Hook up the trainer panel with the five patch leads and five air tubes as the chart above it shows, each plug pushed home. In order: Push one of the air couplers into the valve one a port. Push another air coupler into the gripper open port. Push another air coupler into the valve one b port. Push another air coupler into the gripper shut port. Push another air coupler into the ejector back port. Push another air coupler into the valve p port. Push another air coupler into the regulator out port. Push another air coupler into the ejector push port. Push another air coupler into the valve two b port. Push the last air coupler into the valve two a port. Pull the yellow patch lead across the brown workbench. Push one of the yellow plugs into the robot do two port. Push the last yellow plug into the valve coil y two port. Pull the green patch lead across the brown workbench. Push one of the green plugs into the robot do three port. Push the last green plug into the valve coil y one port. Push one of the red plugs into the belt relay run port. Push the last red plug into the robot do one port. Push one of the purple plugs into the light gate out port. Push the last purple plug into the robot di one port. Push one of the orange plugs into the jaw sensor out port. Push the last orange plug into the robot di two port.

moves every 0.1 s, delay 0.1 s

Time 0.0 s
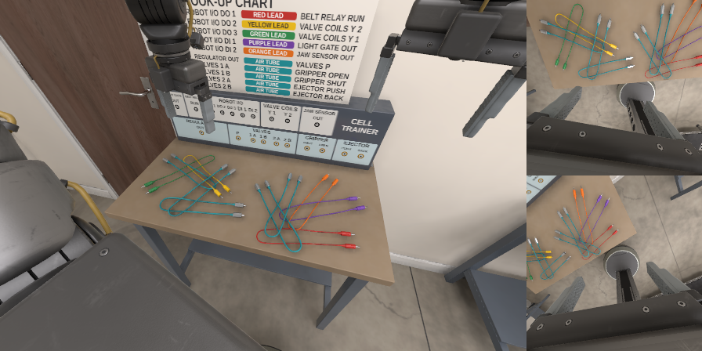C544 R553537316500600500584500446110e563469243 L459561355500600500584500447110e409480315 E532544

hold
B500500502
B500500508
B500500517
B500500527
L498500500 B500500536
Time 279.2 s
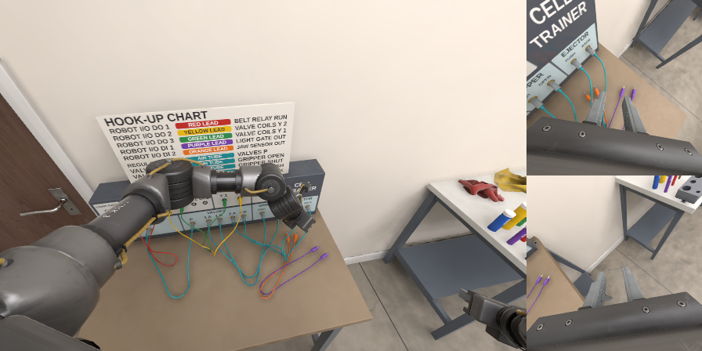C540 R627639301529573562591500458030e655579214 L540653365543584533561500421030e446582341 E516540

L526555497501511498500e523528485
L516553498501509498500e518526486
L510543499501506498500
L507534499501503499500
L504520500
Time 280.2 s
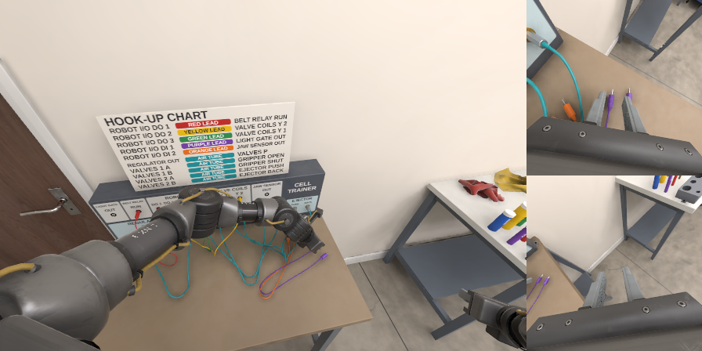C540 R627639301529573562591500458030e655579214 L552680364549583527548500412030e461597333 E516540

hold
hold
L499500499
hold
hold
hold
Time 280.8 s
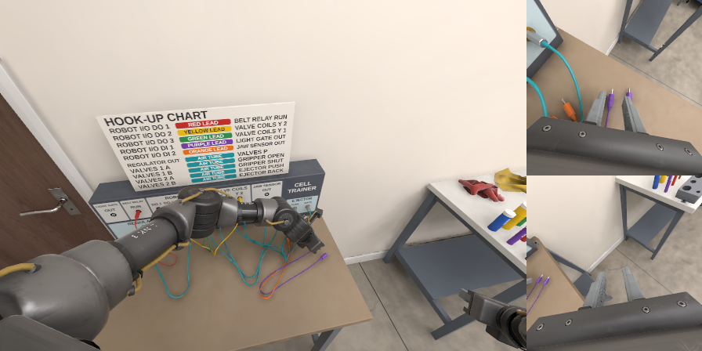C540 R627639301529573562591500458030e655579214 L552680364549583527548500412030e461597333 E516540

L497509499
L495518499500499500500
L495525499500498500500
L497523500500497500500
L499520499
L499515500
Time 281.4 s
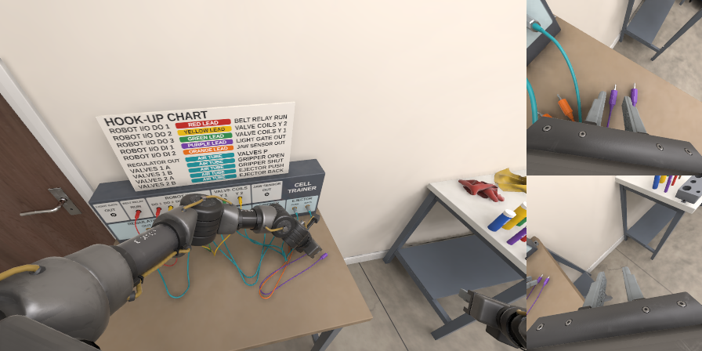C540 R627639300529573562591500458030e655579214 L550687363549583528550500413030e462602330 E516540

L500509500
hold
hold
hold
L499499500500500500470
hold
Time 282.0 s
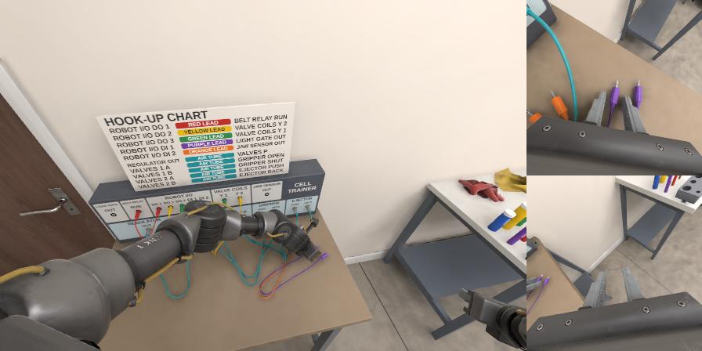C540 R627639301529573562591500458030e655579214 L550692363548583528551500414030e463604328 E516540

hold
hold
L500497499
L499485492e489491507
L496470483e479486513
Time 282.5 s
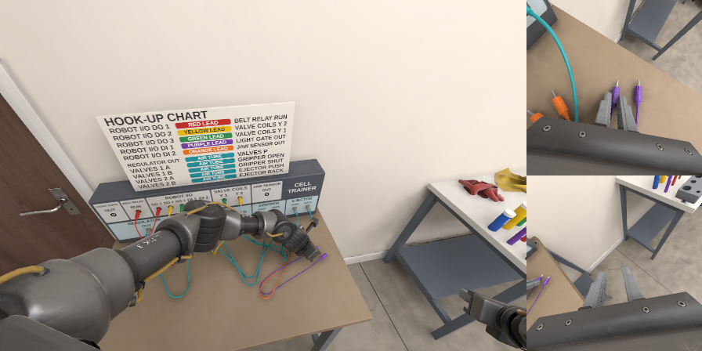C540 R627639301529573562591500458030e655579214 L550691363548583528551500414012e463604328 E516540

L487459472e468483517
L477458465500499500500e461485516
L464468461e454491511
L453482459499498500500e450499505
L446492459499498500500e447503500
